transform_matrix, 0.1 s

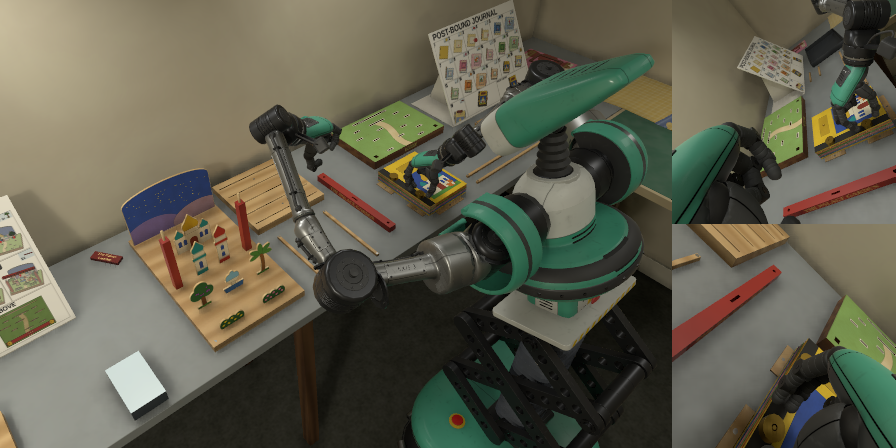R 427 10 58, 0 0 -100, 99 14 0, 36, tips 15 21 124, 24 73 125, 7 73 125, -10 40 66, -21 40 59. L 485 285 262, 7 -25 -97, -23 94 -26, 20, tips 17 -22 107, 17 -71 107, 7 -43 75, -9 -40 66, -21 -39 59. Base. Camera -288 914 992, 56 -47 -68, -65 -76 0
right matrix: -0.140 0.990 0.002 0.427 0.990 0.140 -0.004 0.010 -0.004 0.001 -1.000 0.058; gripper: 0.036; thumb: 0.015 0.021 0.124; index: 0.024 0.073 0.125; middle: 0.007 0.073 0.125; ring: -0.010 0.040 0.066; little: -0.021 0.040 0.059
left matrix: -0.972 -0.226 0.068 0.485 -0.236 0.939 -0.251 0.285 -0.007 -0.260 -0.966 0.262; gripper: 0.020; thumb: 0.017 -0.022 0.107; index: 0.017 -0.071 0.107; middle: 0.007 -0.043 0.075; ring: -0.009 -0.040 0.066; little: -0.021 -0.039 0.059
base: 0.000 0.000 0.000

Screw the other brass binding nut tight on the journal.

right matrix: -0.502 0.865 -0.001 0.426 0.865 0.502 -0.001 0.009 0.000 -0.002 -1.000 0.058; ring: -0.010 0.040 0.065; little: -0.021 0.039 0.060
left gripper: 0.021; thumb: 0.017 -0.022 0.106
base: 0.000 0.000 -0.001
